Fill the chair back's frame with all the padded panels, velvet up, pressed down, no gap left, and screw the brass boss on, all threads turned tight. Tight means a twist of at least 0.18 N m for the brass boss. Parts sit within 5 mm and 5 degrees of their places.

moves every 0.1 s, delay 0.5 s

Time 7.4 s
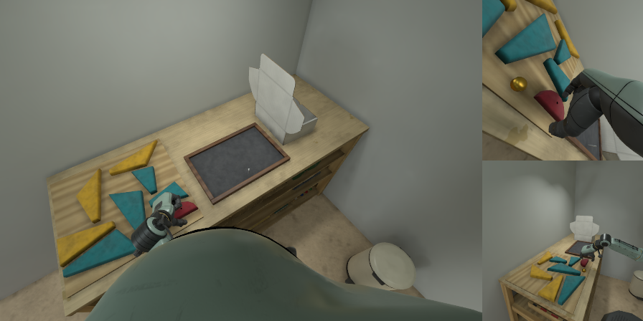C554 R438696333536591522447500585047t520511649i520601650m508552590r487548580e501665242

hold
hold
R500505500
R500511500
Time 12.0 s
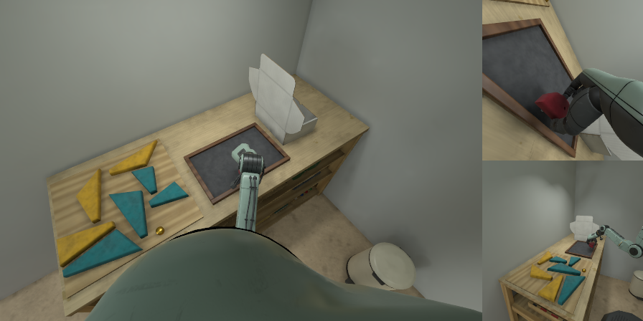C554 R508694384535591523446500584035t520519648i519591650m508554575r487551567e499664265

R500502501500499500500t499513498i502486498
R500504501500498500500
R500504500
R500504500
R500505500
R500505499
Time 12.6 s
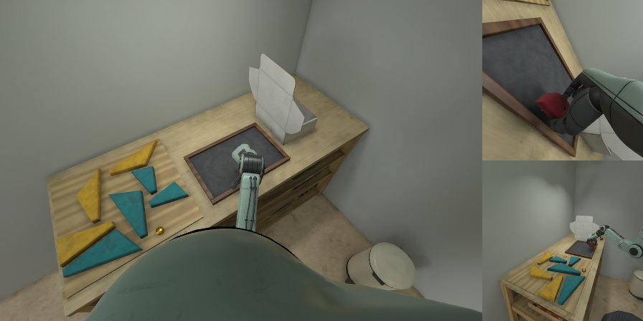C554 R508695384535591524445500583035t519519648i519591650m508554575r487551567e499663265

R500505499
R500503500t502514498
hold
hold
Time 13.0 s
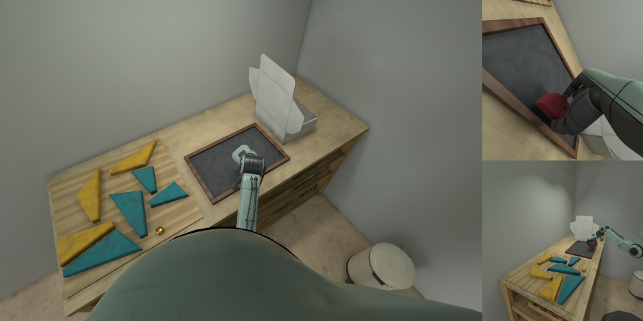C554 R508697384535590524444500583035t518519648i519591650m508554575r487551567e499664265

R500503500
R500506500
R500507500
R499507500
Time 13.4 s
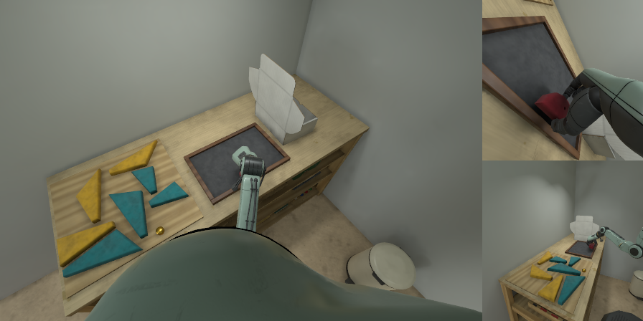C554 R508698384535591524444500583035t519519648i519591650m508554575r487551567e499664264

R499507500
R500507500
R500505500
R500503500
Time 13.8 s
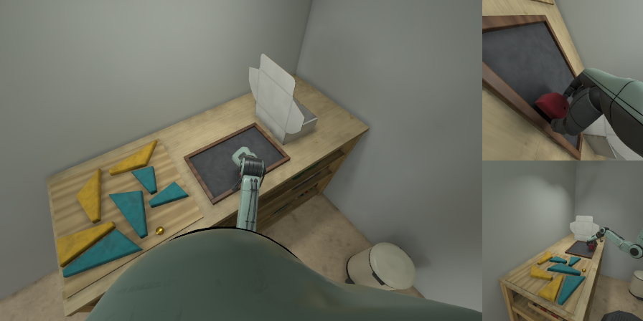C554 R508700384535591524444500583035t519519648i519591650m508554575r487551567e498664264

hold
Rt500510499i501490499
Rt500503500i500497500
Rt500499500i500501500
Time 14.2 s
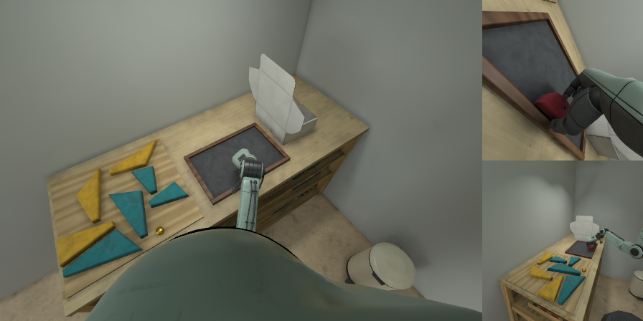C554 R508703384535591524444500583035t519519648i519591650m508554575r487551567e498664264

R500500500
Rt500499500
Ri500501500
Rt500497500i500503500
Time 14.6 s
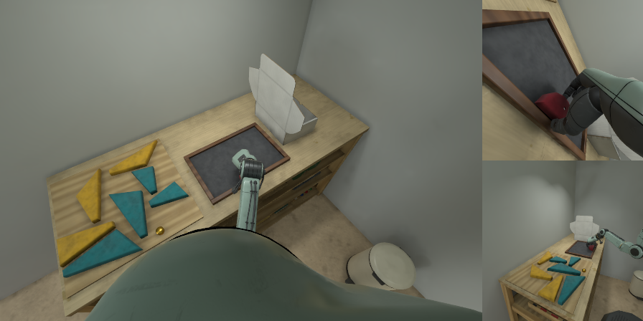C554 R508703384535590524444500583037t519518648i519592650m508554575r487551567e498664263

Rt500496500i500504500
Rt500497500m500500501r500500501
Rt500499500m500499506r500498506
R500498500t500501500m500499507r500499506
R500492500m500500507r500499507
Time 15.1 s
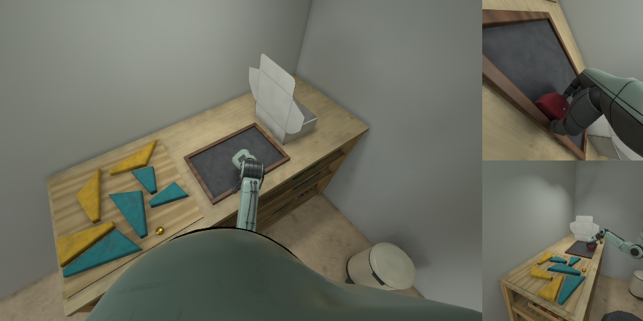C554 R508703384535590524444500583039t519516649i519594650m508554575r487551567e498664263

R500485500m500500507r500499506
R501483499499500500500m500499506r500498505
R502484497498500499500m500499505r500499503
R504491494497500498500
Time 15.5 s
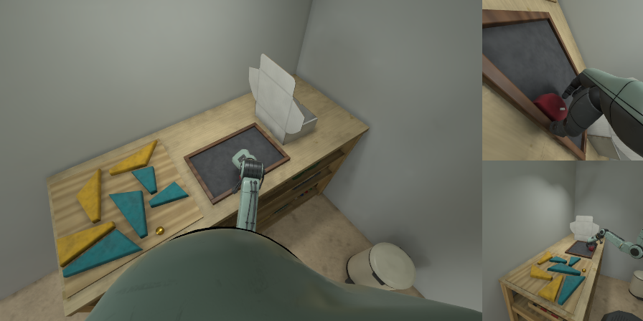C554 R508703384535590524444500583042t519514648i519597650m508553582r487550573e498664263

R506498491495500497500r500500501
R507503490494500496500
R506505491495500497500
R503507495497501498500
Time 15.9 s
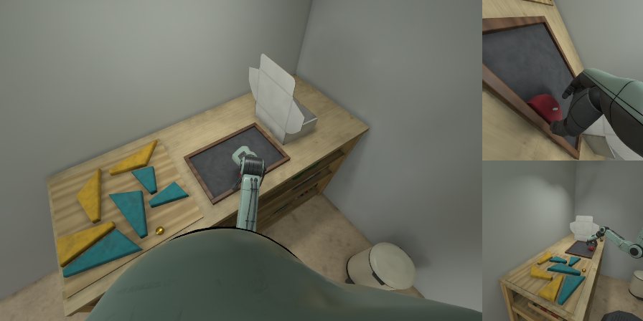C554 R509696383536590522444502583041t519514648i519597650m508552589r487548579e499664265

R501508498
R500507500
R500505500
Ri500501500
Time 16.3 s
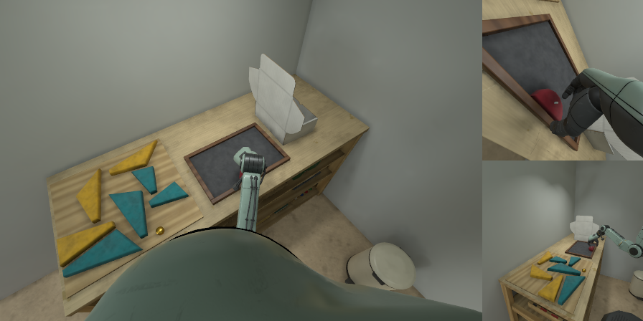C554 R512697379540590516444510583041t519514648i519597650m508552589r487548580e499663265

hold
Ri501502500
R500504500i501502501
R500503500t500499500i501503501
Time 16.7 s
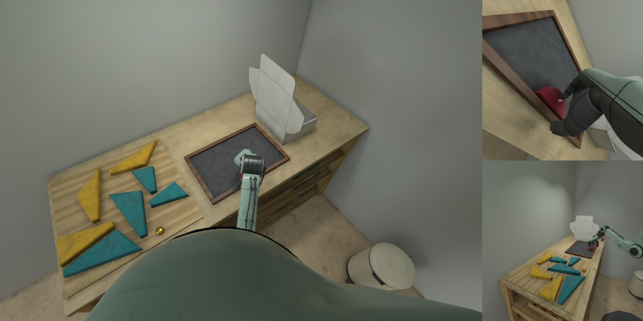C554 R512699379541590516445510583041t519514648i519596650m508552589r487548580e499664265

R499498500499499500500t500496500i501508501
R497491500499498500500t501495500i502510500
R489483500499496500500i501506500
R479480499500492501500i500500499
R468486497500488502500t500499500i499498500
R458493497500484502500i499498500
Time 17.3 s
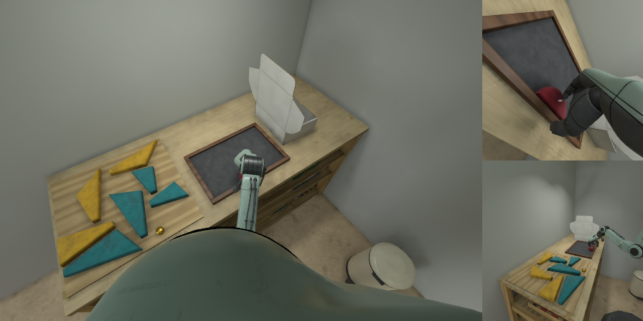C554 R511699379540590516444510583044t519513649i519599650m508552589r487548580e499664265

R449498497500480502500
R444500496500478503500
R442500496500478503500
R442500497500478503500
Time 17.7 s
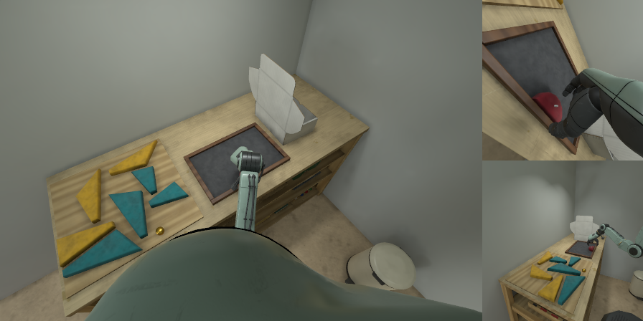C554 R505692378538590520437510577050t520510649i520604650m508552589r487548580e498663266

R442500497500477503500
R442500497500477503500
R442500497500477503500
R442500497500477503500
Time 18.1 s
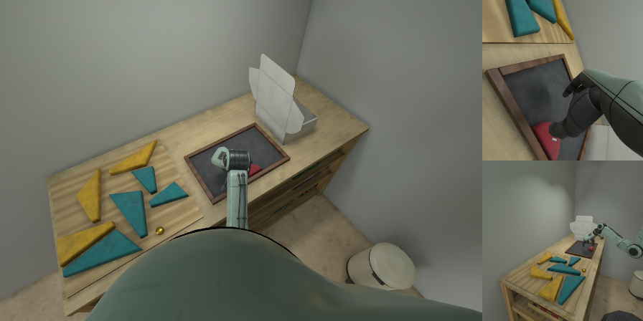C554 R481691377528591530417508555049t519509649i519603650m508552589r487548580e495663267

R442500497500478503500
R442500497501477503500
R442500498501477503500
R443500498501477502500
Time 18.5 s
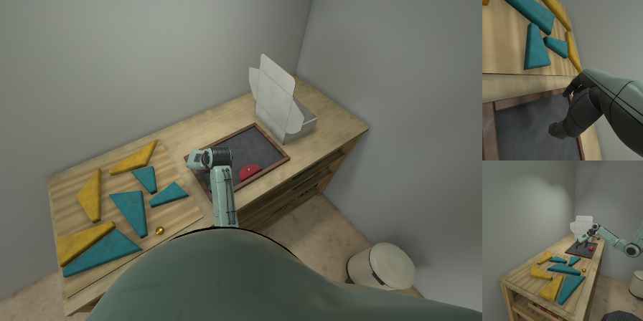C554 R455691376514592537403505523049t519509649i519603650m508552589r487548580e491662273

R444501498501478502500
R446501499500479502500
R453505499500482502500
R463509499501486502500
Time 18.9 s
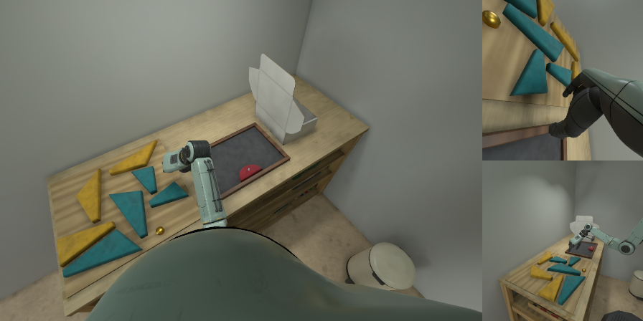C554 R428691375497592540401502488049t519509649i519603650m508552590r487548580e484658283

R477510499501490501500
R487507500500494501500
R494505500
R497503500
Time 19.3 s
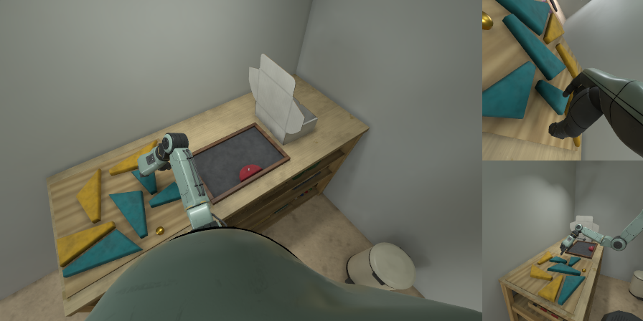C554 R403692374483591538410501457049t519509649i519603650m508552590r487548580e473650294

R499501500
hold
hold
R499505499500499500500
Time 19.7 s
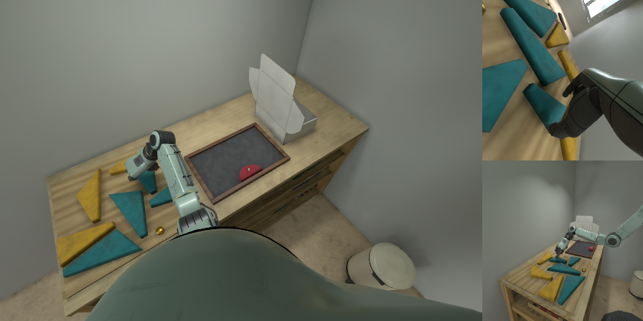C554 R394695374477591535416500446049t519509649i519603650m508552590r487548580e469647298

R498511498
R498513499
R499513499
R500512500
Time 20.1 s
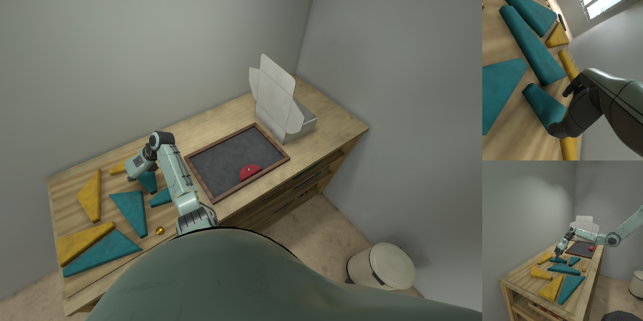C554 R393696373477591535416500446049t519509649i519603650m508552590r487548580e469647298

R501511500t500502500i500499500
R501507500t500506500i500496500
R500504500i500496500
Rt500505500i500496500
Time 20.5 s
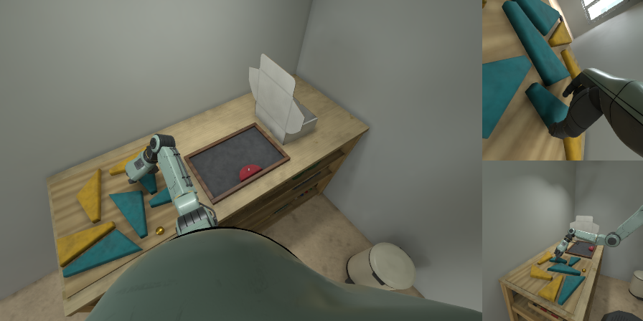C554 R393702373477591535416500445049t519509649i519603650m508552590r487548580e469647298

Rt500504500i500495500
R500500500t500504500i500495500
Rt500501500i500499500
Rt501506500i501495500m500500498r500500498
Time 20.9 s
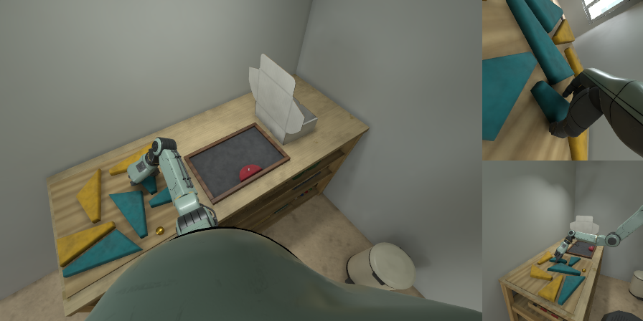C554 R393705373477591535416500445043t519514649i519599650m508552590r487548580e469647298

Rt501511499i501490499m500500496r500500496
R500499500t501513499i501488499
R500493500t500514499i501486499m500500496r500500496
R500485500m500500496r500500497
R501477500m500500496r500500497
R503473501500501500500t501513498m500500496r500501497
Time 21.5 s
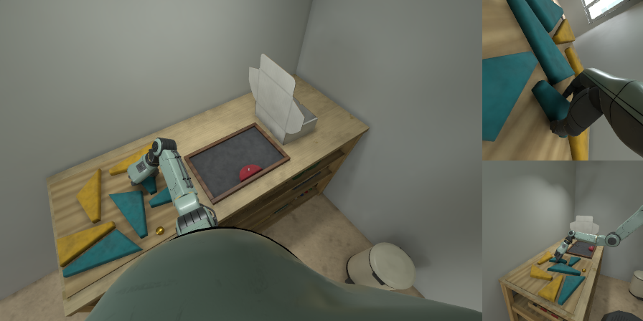C554 R393705373477591535416500445039t520516649i520597650m508552588r487548578e469647298

R509478505500503500500
R517486509500505500500m500500496r500501497
R529493514500508500500
R539498518500511500500m500501497r500501497
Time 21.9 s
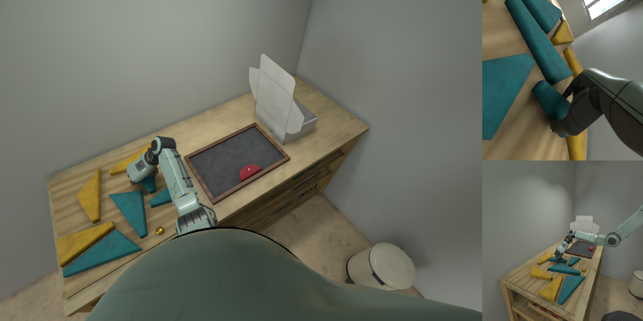C554 R393700373477591535416500445038t519517649i519596650m508552583r487548574e469647297

R548500521500514500500
R553500522500515500500
R555500521500515500500t501513499m500501499r500502499
R556500521500516499500
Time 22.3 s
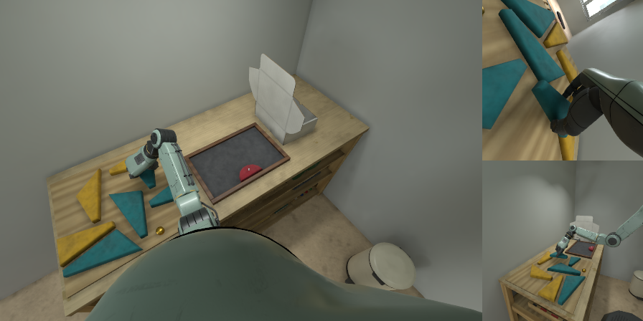C554 R399692376479591537413500450038t519517648i519596650m508552578r487550570e473648297

R557500520500516499500
R557500518500516499500
R557500516500516499500
R557500515501516500500
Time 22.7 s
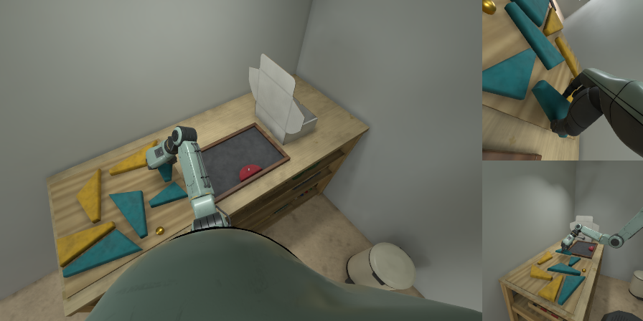C554 R420692385486591540405499469039t519517648i519596650m508553576r487550568e482652295

R558500514501516500500
R559501512500516499500
R559500511500516499500
R559499510500516499500
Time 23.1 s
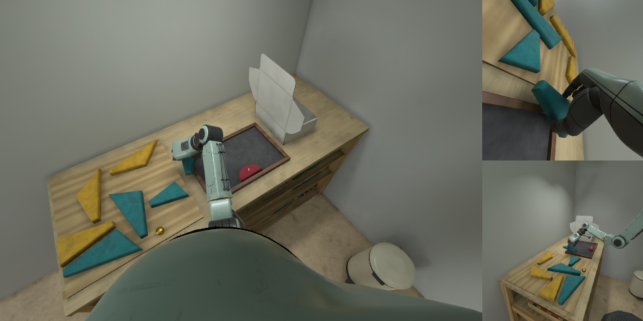C554 R450692394498591542400500496039t520517649i519596650m508554575r487552567e491654292

R559499508500517499500
R559500506500516499500
R559500505500516499500
R560500504500516499500
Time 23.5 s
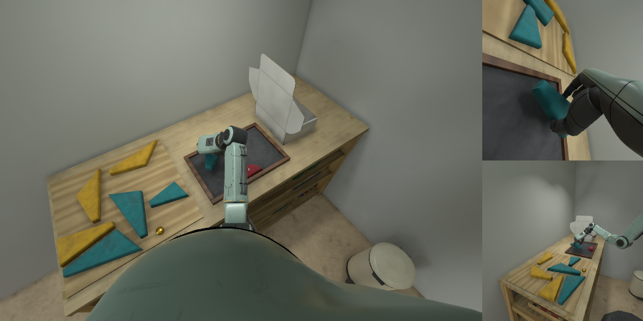C554 R476692400508591541402499521039t520517649i519596650m508554575r487552567e498655290

R559500502500515499500
R556500501500515499500
R548502501501513499500
R537505500500510499500
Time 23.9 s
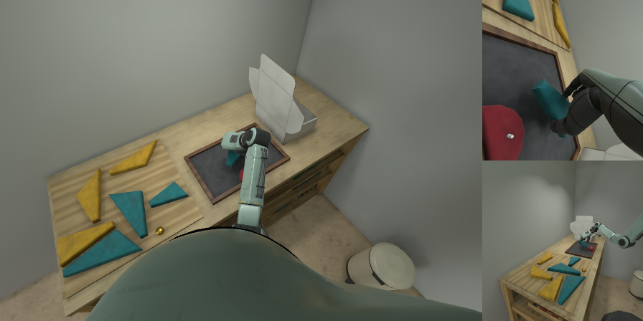C554 R500692403517591538409500541039t520517649i519596650m508554575r487552567e505655289

R524506499500506499500
R513505499500504499500
R505504499
R502502500
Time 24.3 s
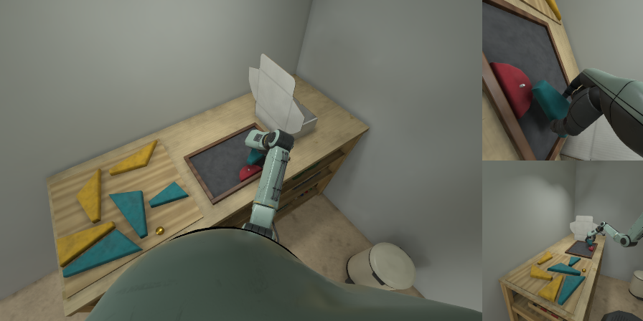C554 R526692403526591533421500561039t520517649i519596650m508554575r487552567e512654289

R501501500
hold
hold
R500502500
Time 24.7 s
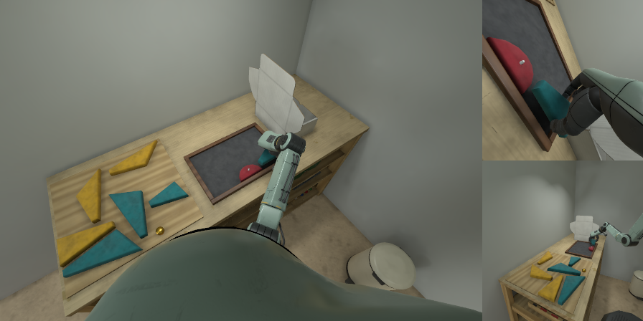C554 R536694403529591531427500568039t520517649i519596650m508554575r487552567e513654289

R500506499
R500509499
R501511500
R500512500
